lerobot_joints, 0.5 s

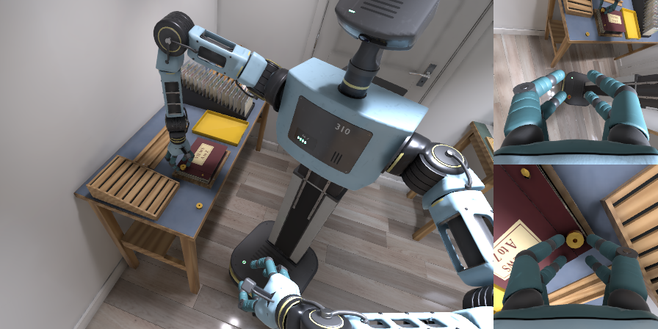R joints -50 129 -33 114 -115 0 -111, 232 -483 863, 1 0 -100, 98 -20 1, 30, tips 19 -23 131, 19 23 131, -19 23 131, -19 -23 131. L joints 82 48 -85 95 -56 73 -122, 454 81 1112, -24 -63 -74, -90 -14 41, 31, tips 19 24 131, 19 -23 131, -19 -23 131, -19 23 131. Torso joints 814. Base. Camera 638 140 1667, -56 -39 -73, -66 74 11
{"right_j1.pos": -49.7, "right_j2.pos": 128.8, "right_j3.pos": -32.6, "right_j4.pos": 113.6, "right_j5.pos": -115.2, "right_j6.pos": 0.3, "right_j7.pos": -111.4, "right_grip.pos": 27, "right_thumb_x.pos": 18.6, "right_thumb_y.pos": -23.1, "right_thumb_z.pos": 131.2, "right_index_x.pos": 18.6, "right_index_y.pos": 23.1, "right_index_z.pos": 131.4, "right_middle_x.pos": -18.6, "right_middle_y.pos": 22.9, "right_middle_z.pos": 131.1, "right_ring_x.pos": -18.6, "right_ring_y.pos": -22.9, "right_ring_z.pos": 131.1, "left_j1.pos": 82.5, "left_j2.pos": 47.9, "left_j3.pos": -84.6, "left_j4.pos": 94.6, "left_j5.pos": -56.0, "left_j6.pos": 73.2, "left_j7.pos": -122.5, "left_grip.pos": 28, "left_thumb_x.pos": 18.6, "left_thumb_y.pos": 23.5, "left_thumb_z.pos": 131.3, "left_index_x.pos": 18.6, "left_index_y.pos": -23.4, "left_index_z.pos": 131.4, "left_middle_x.pos": -18.6, "left_middle_y.pos": -22.8, "left_middle_z.pos": 131.2, "left_ring_x.pos": -18.6, "left_ring_y.pos": 22.8, "left_ring_z.pos": 131.4, "t1.pos": 814.3, "forward.pos": 0.0, "left.pos": 0.0, "turn_left.pos": 0.0}

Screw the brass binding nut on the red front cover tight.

{"right_j1.pos": -52.7, "right_j2.pos": 130.9, "right_j3.pos": -31.1, "right_j4.pos": 112.4, "right_j5.pos": -121.7, "right_j6.pos": -1.7, "right_j7.pos": -117.6, "right_grip.pos": 27, "right_thumb_x.pos": 18.5, "right_thumb_y.pos": -23.3, "right_thumb_z.pos": 131.3, "right_index_x.pos": 18.6, "right_index_y.pos": 23.1, "right_index_z.pos": 131.3, "right_middle_x.pos": -18.6, "right_middle_y.pos": 22.6, "right_middle_z.pos": 131.2, "right_ring_x.pos": -18.6, "right_ring_y.pos": -22.6, "right_ring_z.pos": 131.2, "left_j1.pos": 82.5, "left_j2.pos": 47.8, "left_j3.pos": -84.6, "left_j4.pos": 94.5, "left_j5.pos": -56.0, "left_j6.pos": 73.2, "left_j7.pos": -122.5, "left_grip.pos": 28, "left_thumb_x.pos": 18.6, "left_thumb_y.pos": 23.5, "left_thumb_z.pos": 131.3, "left_index_x.pos": 18.6, "left_index_y.pos": -24.1, "left_index_z.pos": 131.5, "left_middle_x.pos": -18.6, "left_middle_y.pos": -22.6, "left_middle_z.pos": 131.3, "left_ring_x.pos": -18.6, "left_ring_y.pos": 22.7, "left_ring_z.pos": 131.4, "t1.pos": 814.2, "forward.pos": 0.0, "left.pos": -0.1, "turn_left.pos": 0.0}
